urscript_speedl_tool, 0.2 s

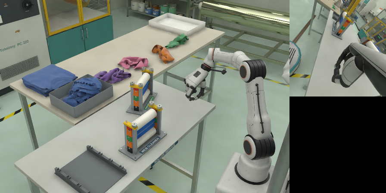R 305 1030 1554, 0 100 1, -86 0 -50, 10, tips 24 42 155, 25 82 157, 9 64 90, -14 60 80, -31 60 72. Base. Camera 1103, 0 54 84, 100 0 0

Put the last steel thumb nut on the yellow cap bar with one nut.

speedl(in_tool([0.053, 0.257, -0.129, 0.01, 0.01, -0.17]), a=5)
rq_move(255)
set_thumb([0.000, 0.000, 0.000])
set_index([0.000, 0.000, 0.000])
set_middle([0.000, 0.000, 0.000])
set_ring([0.000, 0.000, 0.000])
set_little([0.000, 0.000, 0.000])
set_base([0.000, 0.000, 0.00])
